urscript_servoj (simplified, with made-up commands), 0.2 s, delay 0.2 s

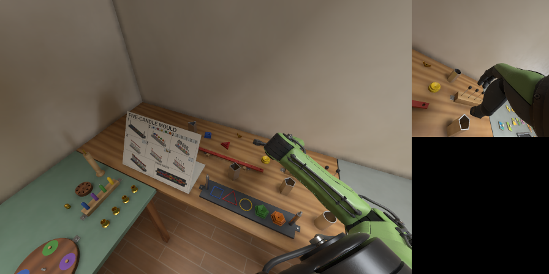R joints -1 52 115 -102 72, 416 -510 1006, -2 -30 -95, 38 -88 27, 58, tips 15 10 125, 24 83 126, 6 83 125, -10 40 66. Torso joints 777. Base. Camera 127 -31 1537, 67 -27 -69, -37 -93 0
servoj([-0.0151, 0.9155, 2.0119, -1.7876, 1.2484])
rq_move(100)
set_thumb([0.015, 0.010, 0.125])
set_index([0.024, 0.083, 0.126])
set_middle([0.006, 0.083, 0.125])
set_ring([-0.010, 0.040, 0.066])
set_torso([0.777])
set_base([0.000, 0.000, 0.0000])

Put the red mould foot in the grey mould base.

servoj([0.1505, 0.9136, 1.7807, -1.7629, 1.1889])
rq_move(99)
set_base([0.000, 0.000, 0.0001])
